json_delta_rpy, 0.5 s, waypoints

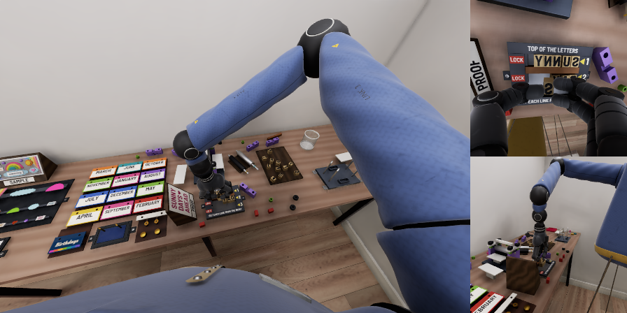R 470 155 76, 7 -16 -98, 37 -91 18, 12, tips 0 -18 158, 15 16 160, -15 16 160. Base. Camera 134 15 756, 66 12 -74, 18 -98 0

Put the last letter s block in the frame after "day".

{"arm": {"position": {"x": -1.1, "y": 0.5, "z": -8.1}, "rotation": {"roll": 0.0, "pitch": 0.2, "yaw": 0.2}, "grip": 0.00, "thumb": {"thumb_x": 0.0, "thumb_y": 2.9, "thumb_z": -1.7}, "index": {"index_x": 0.0, "index_y": -2.0, "index_z": -0.8}, "middle": {"middle_x": 0.0, "middle_y": -2.7, "middle_z": -1.3}}, "base": {"forward": 0.0, "left": 0.1, "turn_left": 0.0}}
